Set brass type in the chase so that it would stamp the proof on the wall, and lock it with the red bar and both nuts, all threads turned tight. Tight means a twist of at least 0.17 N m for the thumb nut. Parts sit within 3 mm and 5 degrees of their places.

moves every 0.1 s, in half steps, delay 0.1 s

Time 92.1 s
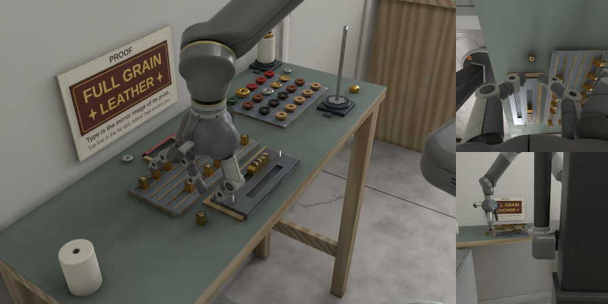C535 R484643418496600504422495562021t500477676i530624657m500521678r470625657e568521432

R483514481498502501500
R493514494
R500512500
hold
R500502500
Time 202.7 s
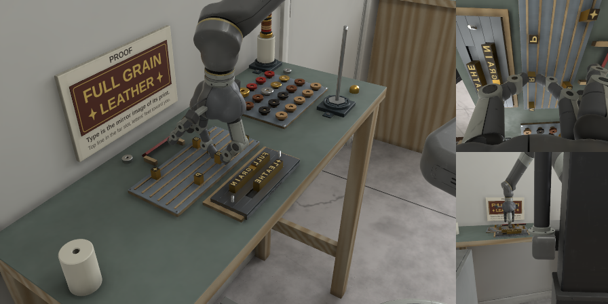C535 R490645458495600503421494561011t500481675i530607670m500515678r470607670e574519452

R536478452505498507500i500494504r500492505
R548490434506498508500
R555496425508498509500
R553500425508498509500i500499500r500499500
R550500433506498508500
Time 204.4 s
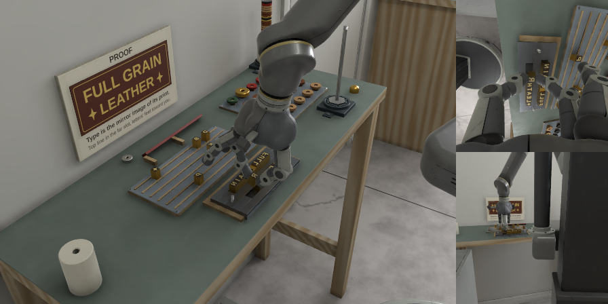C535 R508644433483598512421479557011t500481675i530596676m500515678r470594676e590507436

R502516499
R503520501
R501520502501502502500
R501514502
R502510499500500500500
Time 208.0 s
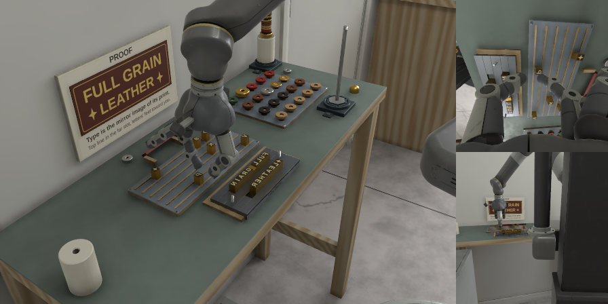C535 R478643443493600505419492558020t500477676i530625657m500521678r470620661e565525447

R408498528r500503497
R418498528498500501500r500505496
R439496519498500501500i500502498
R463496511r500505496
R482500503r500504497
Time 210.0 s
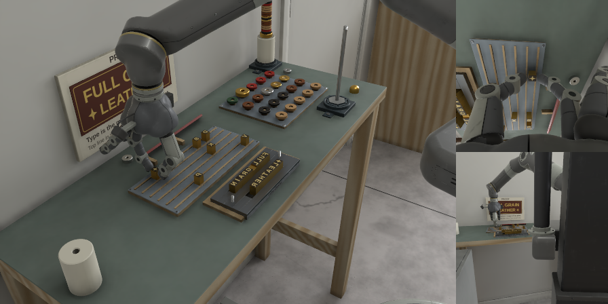C535 R455650450495600503418494557020t500477676i530622659m500521678r470623659e550544449

hold
R500500500
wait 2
Rt500504500i500502498m500494500r500502498
hold
Rt500504500m500494499
Rt500501500m500499499
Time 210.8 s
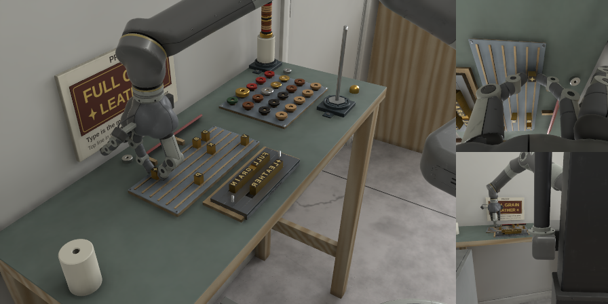C535 R455650450495600503418494557014t500480676i530622660m500517679r470622659e550545449

Rt500503499i500502498m500494498r500502498
Rt500506497i500499501m500488495r500498501
Rt500509497i500495504m500484494r500494505
Ri500492506r500492506
R501494502t500509497i500492506r500494504
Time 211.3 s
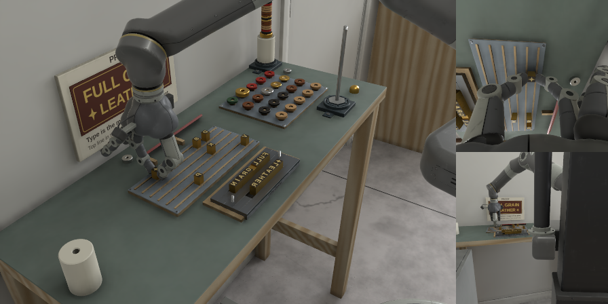C535 R455650450495600503418494557011t500481675i530618663m500515678r470615665e550545449

R501484502i500492506r500496503
R504472498i500492505r500499500
R513462495
R531466487501500502500
R556476478503500503500i500495503r500494503
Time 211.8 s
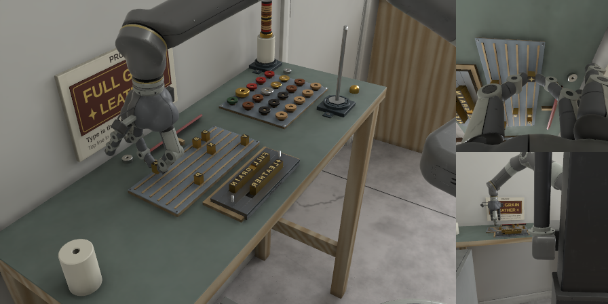C535 R457644449495600503418494557011t500481675i530606671m500515678r470608670e554538449

R578488469504500505500i500494503r500492505
R590496462505500507500r500492505
R595500462505500507500r500494503
R595500462504502505500i500496502r500498501
R595500464504502505500
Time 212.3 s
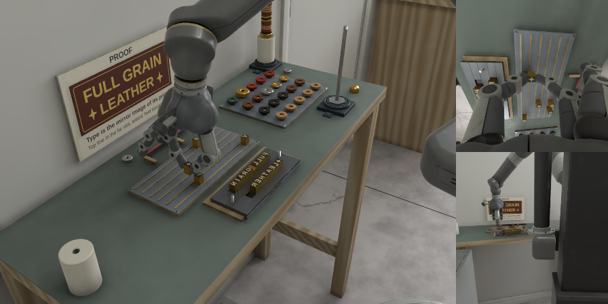C535 R480642441489599508419486557011t500481675i530599674m500515678r470598675e572519443

R595500462504500505500i500496501r500498500
R589500464504500505500
R578500469503500503500
R558500478503500501500r500498501
R536500487
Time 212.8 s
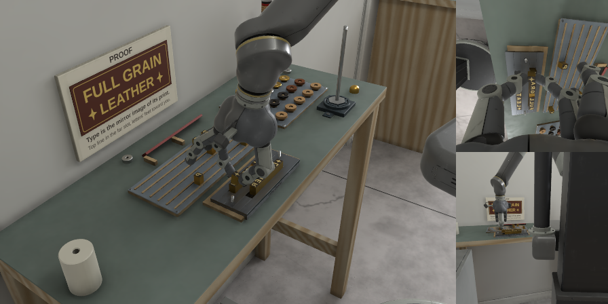C535 R503642432483598511420480557011t500481675i530595676m500515678r470596675e588508436

R517504493500502500500
R506508498
R500508500
R500506500
hold
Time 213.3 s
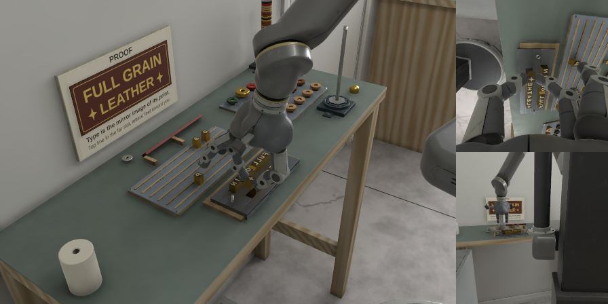C535 R506644430483598512421479558011t500481675i530595676m500515678r470595676e588508436

R500500500
hold
hold
R501510502
R502520504500498500500
R502522504
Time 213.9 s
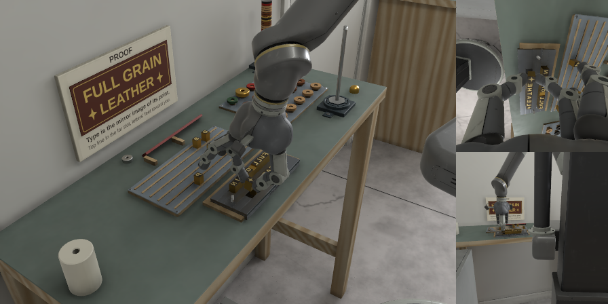C535 R506645431483598512421479557011t500481675i530595676m500515678r470595676e587508436

R502518506
R503512503
R503506501
R502502499499500498500
R502502499
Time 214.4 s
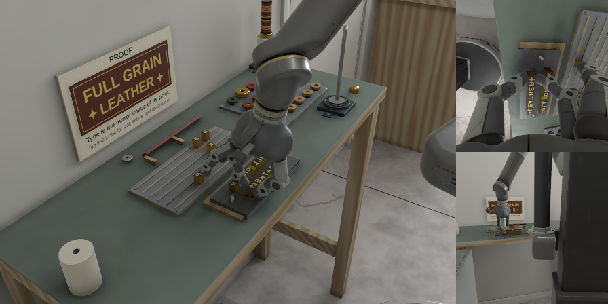C535 R507649431483598512420480557011t500481675i530595676m500515678r470595676e585509436

R501502502498500494500
R499502503494500492500
R497504503492500492500
R497502503495500493500t500509496i500500501m500487495
hold
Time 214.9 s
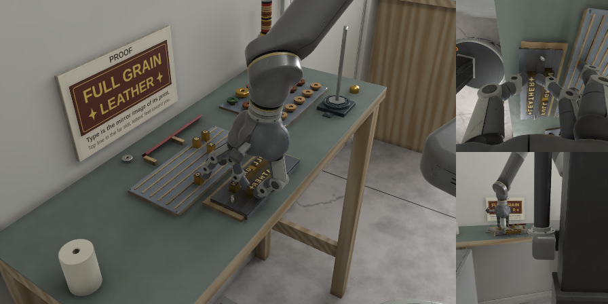C535 R507650432489599508419487557011t500481675i530595676m500515678r470595676e582511439

hold
R500500500
hold
Rt500507498m500490496
Rt500502499m500496499
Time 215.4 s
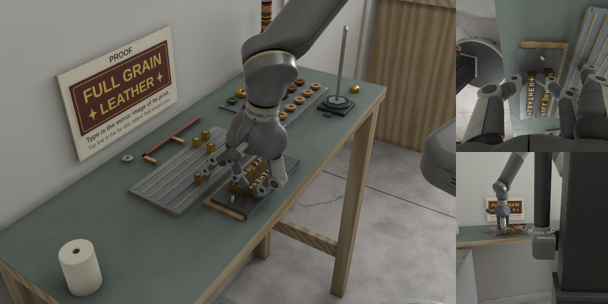C535 R506650432490599507419488557011t500481675i530595677m500515678r470595676e582511439

Rt500499500m500501500
Rt500498500m500502500
Rt500497500m500503500
hold
hold
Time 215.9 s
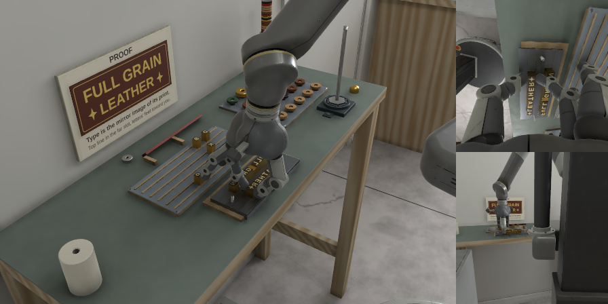C535 R507650432490599508419487557015t500479675i530595677m500517678r470595676e582511439

Rm500503500
R500500500t500498500
R500492500
R500482500t500499500m500503501
R499464503496500495500t500502500i500502499r500502499
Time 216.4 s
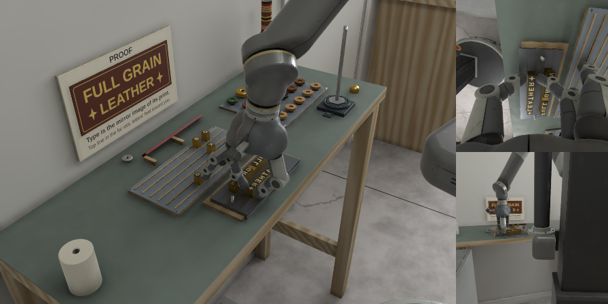C535 R506649432490599508419487557019t500477675i530595677m500519678r470595676e584510439

R499452503494500492500t500501500i500515491r500515492
R499456503492502491500i500521488m500501500r500520489
R500468500492500491500t500500501i500520487r500520488
R498482501495500493500i500515489r500516489
R498494501498500496500i500506495r500510492
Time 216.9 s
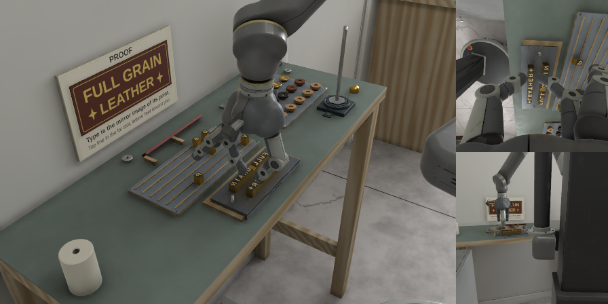C535 R506638432497600502419496558020t500477675i530616664m500521678r470616665e586509442

Ri500504497r500506494
Ri500505496r500504496
Ri500505496r500505496
R501500502t500499500i500505496 B500500501
Rr500504496 B500500502
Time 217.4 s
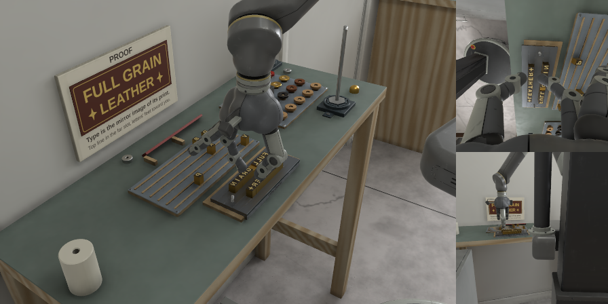C535 R506638432498600501419497558020t500478676i530622659m500521678r470623659e586509442

R502500504r500501499 B501500504
R502500504500502500500 B501500505
R502500506i500502498 B501500507
R503500507500502500500 B501500508
R504500509500502500500 B501500510
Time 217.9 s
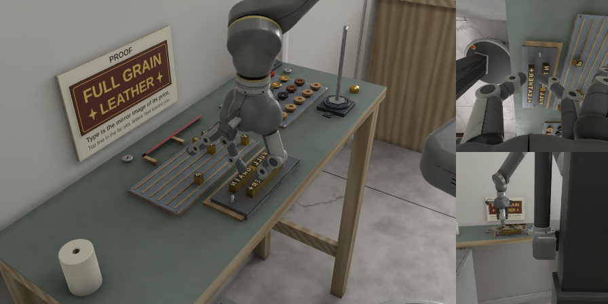C535 R506638431498600501418497557021t500477676i530623659m500521678r470625657e586509442

R503500512500504500500i500503497 B501500511
R502500514500504500500 B501500512
R503498518500504500500 B501500513
R505500522500504500500 B502500515
R505500522500506500500 B502500516
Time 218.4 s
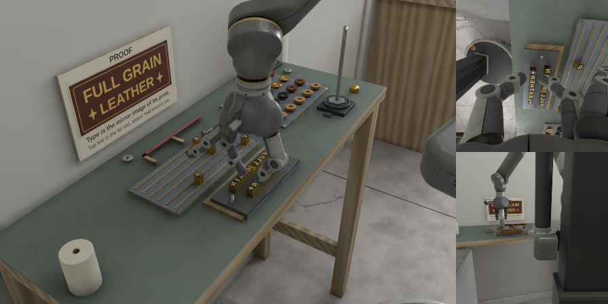C535 R506638429498600501418497556021t500477676i530623659m500521678r470625657e585509441

R506500524500506500500 B502500517
R506500525500506500500 B502500518
R505500528500506500500 B502500519
R504500531500506500500 B502500519
R504500531500508500500 B503500520
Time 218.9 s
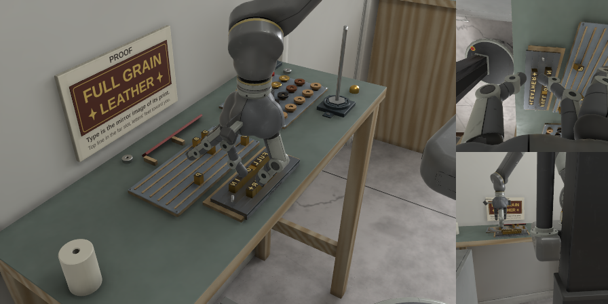C535 R506638428498600501417497556021t500477676i530622659m500521678r470625657e585508439

R507500532500508500500 B503500522
R506500534500508500500 B503500523
R506498534502508499500 B503500523
R507498536502508499500 B503500523
R507500538500508500500 B502500523
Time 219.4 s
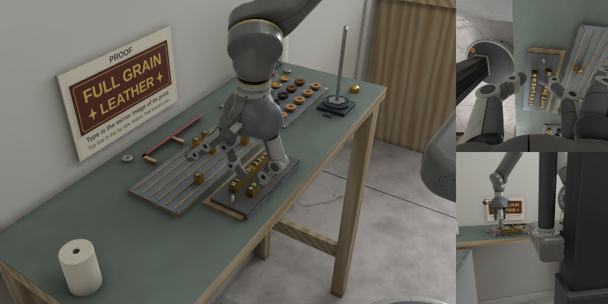C535 R506638427498600502416497555021t500477676i530622659m500521678r470625657e584507438

R508500540500510500500 B502500524
R508500540500510500500 B503500524
R506500539500510500500 B503500524
R505500542500508500500 B503500524
R506500541500508500500 B503500525
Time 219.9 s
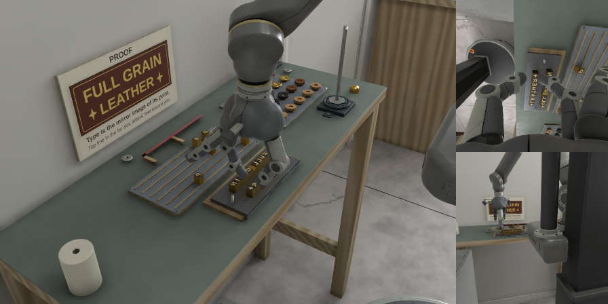C535 R506638426498600501416498555021t500477676i530622659m500521678r470625657e584506437

R508500540500510500500 B503500525
R506500541500510500500 B503500524
R506500541500510500500 B503500524
R506500541500510500500 B503500524
R506500541502510499500 B503500523
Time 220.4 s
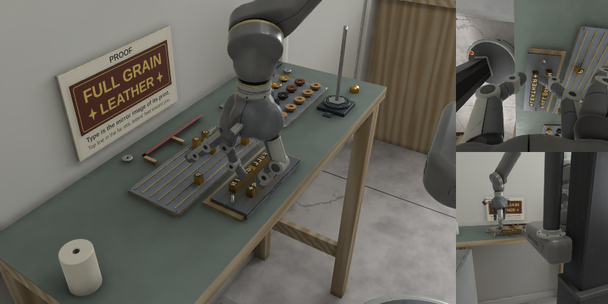C535 R506638426498600501416498555021t500477676i530622659m500521678r470625657e583506435

R506500541502508499500 B503500522
R506500539500508500500 B502500522
R506500539500510500500 B502500521
R507498536500508500500 B502500520
R504498535500508500500 B503500519
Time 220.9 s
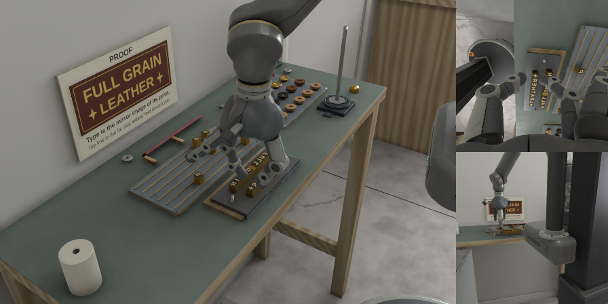C535 R506638427498600501416497555021t500477676i530622659m500521678r470625657e583505434

R504500535500508500500 B503500519
R505500533500508500500 B502500518
R506500530500508500500 B502500516
R506500530500506500500 B502500515
R504500529500506500500 B501500514
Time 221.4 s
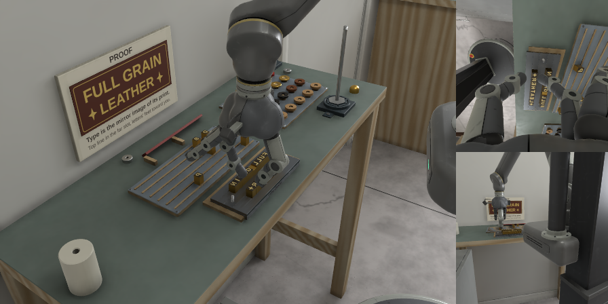C535 R506638427498600501417498555021t500477676i530622659m500521678r470625657e582504433

R503500527502506499500 B501500513
R504500524502506499500 B502500511
R500500522500506500500 B502500510
R500500520 B501500509
R503500516500504500500 B500500508
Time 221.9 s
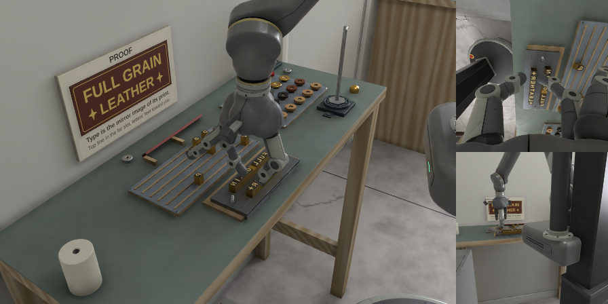C535 R506638429498600501417498556021t500477676i530622659m500521678r470625657e582504433

R504500514 B500500506
R502500514500504500500 B501500504
R501500513 B501500503
R499500509
R500498506
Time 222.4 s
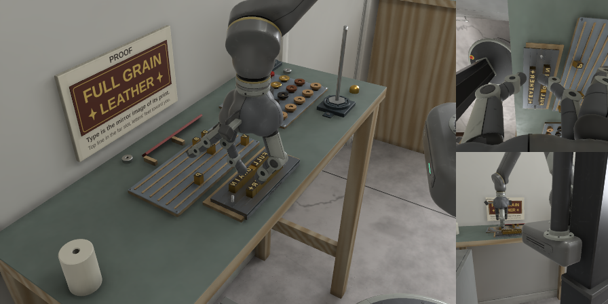C535 R506638430498600501418498557021t500477676i530622659m500521678r470625657e582504433

R500498506500502500500
hold
hold
R500500500
R496500506500496500500t500493500m500508500
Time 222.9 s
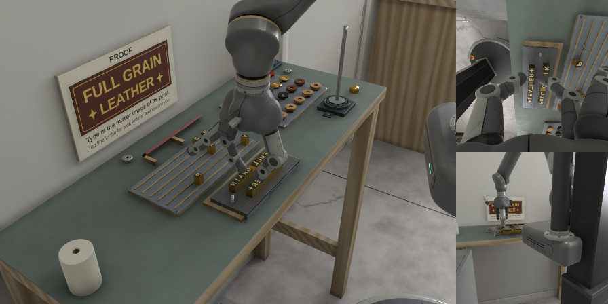C535 R506638431498600501418498558021t500477676i530622659m500521678r470625657e582504433

R490502517500488500500
R474504537500474500500
R461508558499460498500t500497500
R454510572499452498500
R450510578499448498500
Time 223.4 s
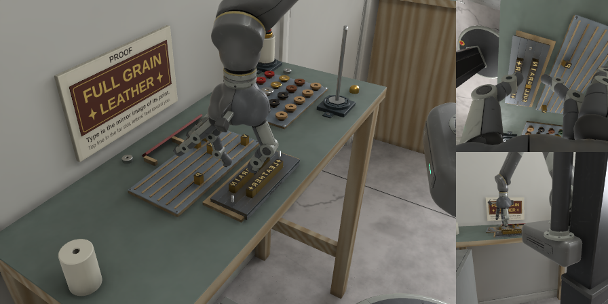C535 R498640443499600500405499532036t500470676i530622659m500529678r470625657e575507439

R448506578500446500500
R447504579500444500500
R448502578500444500500
R448502578500446500500
R448500576500446500500
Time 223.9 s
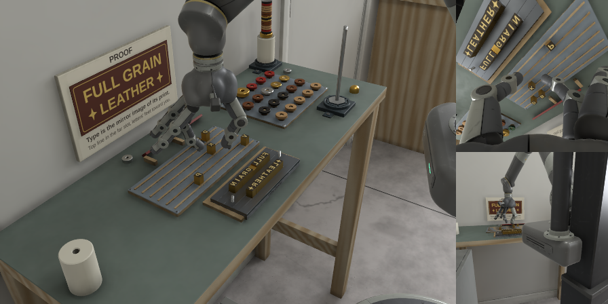C535 R484641464500600499402500480036t500470676i530622659m500529678r470625657e564516452

R447500579503446501500
R447500579503444501500
R450500576501446502500
R455500569500452500500
R462504559500458500500
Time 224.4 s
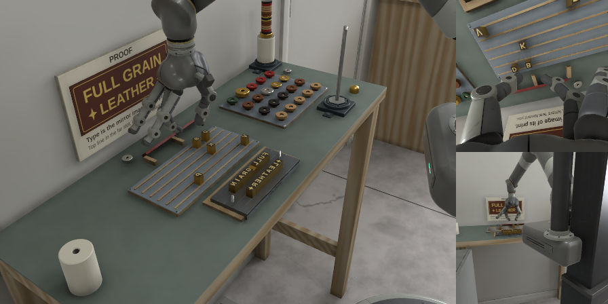C535 R470641485501600500424500435036t500470676i530622659m500529678r470625657e556528464

R473518538501472502500
R486530519501486502500
R494526507
R499516503
R502508499
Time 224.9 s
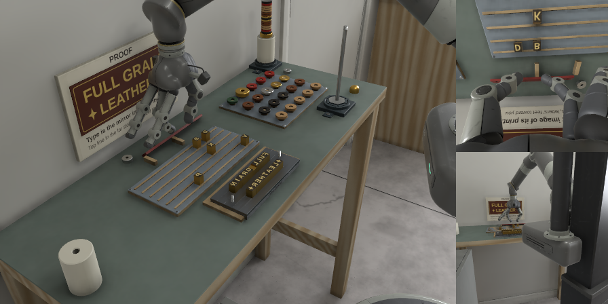C535 R465646491500600500434500425036t500470676i530622659m500529678r470625657e552534469

R502504499
hold
hold
hold
R497512499500498500500
R496524495
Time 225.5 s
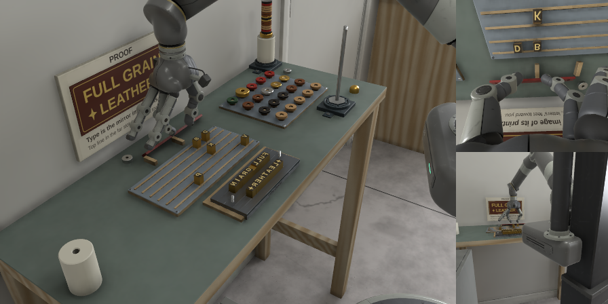C535 R466648490500600500434500425036t500470676i530622659m500529678r470625657e551535469

R496528495
R497522499503500501500
R497512503
R493504505500500500500
R492502506
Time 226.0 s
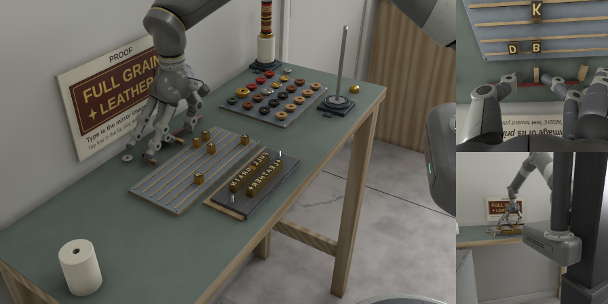C535 R464653491500600501434500425036t500470676i530622659m500529678r470625657e549538469

R493502505
R493502505
R492502506
R493504505
R495504504
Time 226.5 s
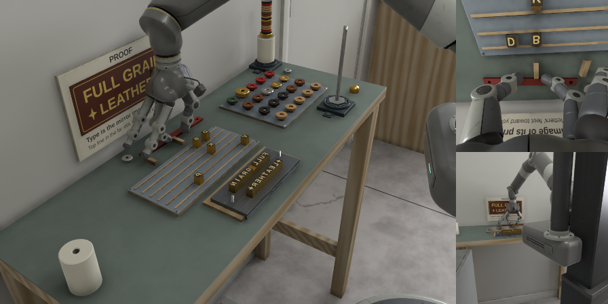C535 R462654492500600500434500425036t500470676i530622659m500529678r470625657e548540470

R497502503
R496500502
R500500500
R505500496
R508496494
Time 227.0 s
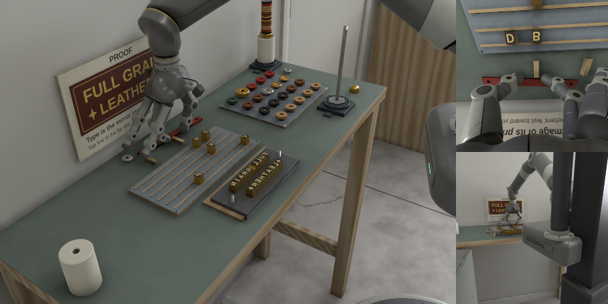C535 R462654492500600500434500425036t500470676i530622659m500529678r470625657e548540470

R510488493
R511478491
R512466488500502500500
R508454477500512500500
R506448463500528500500
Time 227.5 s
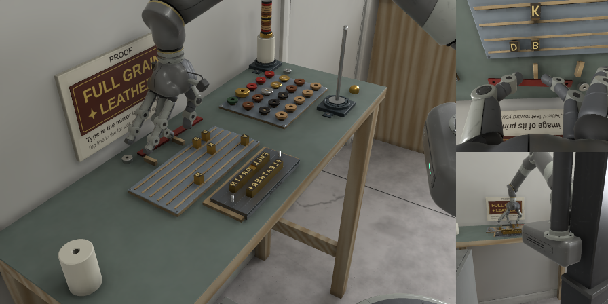C535 R465647489500600500432500427036t500470676i530622659m500529678r470625657e551534467

R499462442499548498500
R495482426501564497500
R488496420501572497500
R487498423500572496500
R486500426500572494500
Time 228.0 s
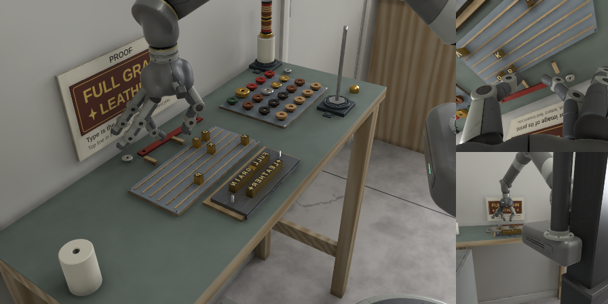C535 R463641470502600501403502477036t500470676i530622659m500529678r470625657e550529454

R482502427500572494500
R478502429499572492500
R476500432498570490500
R474500444495564489500
R476502454494554492500
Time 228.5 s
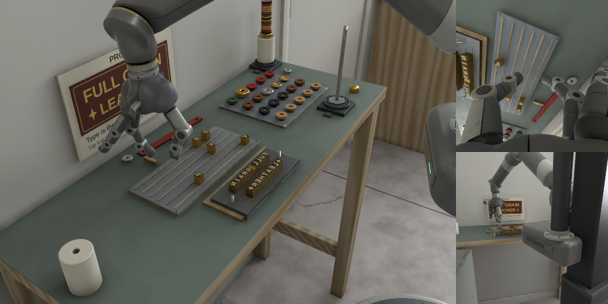C535 R457641451510599496410511542036t500470676i530622659m500529678r470625657e542536443

R484504472496536495500
R490504487498518496500
R494504496499508498500
R497506499
R501504502
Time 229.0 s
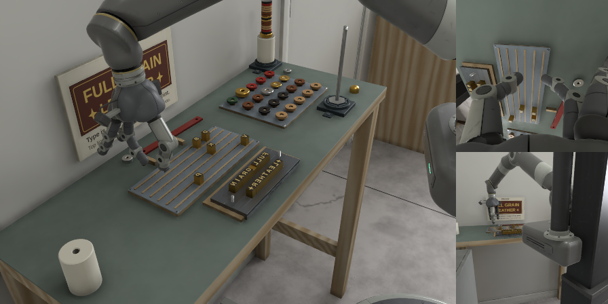C535 R455643447512599492420515558036t500470676i530622659m500529678r470625657e539540441

R503502501
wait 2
Rt500499500
Rt500486503i500502498m500513503r500499501
Rt500457503i500503497m500541502r500497502
Rt500432492i500502497m500570491r500495502
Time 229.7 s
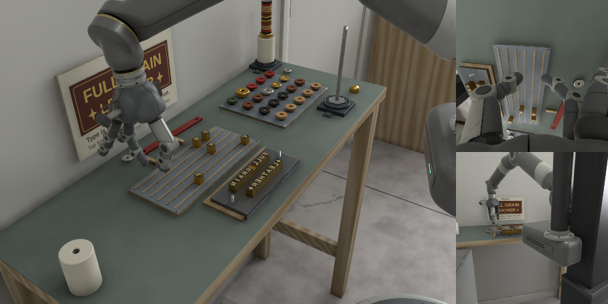C535 R455643447512599492420514558050t500463678i530622659m500536680r470624657e539540441

Rt500430481i500498500m500570482
Rt500448477i500498499m500542485r500498500
Rt500470482i500500498m500526485r500499500
Rt500485490
Ri500501498
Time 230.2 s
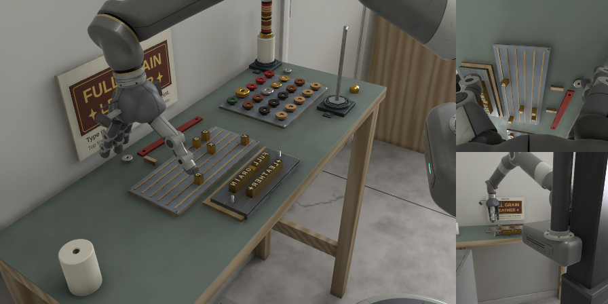C535 R455643447512599492420514558152t500387661i530618661m500613663r470618660e539540441

Rm500503498
R500510500t500497497
R501530497
R501542497
R499536498
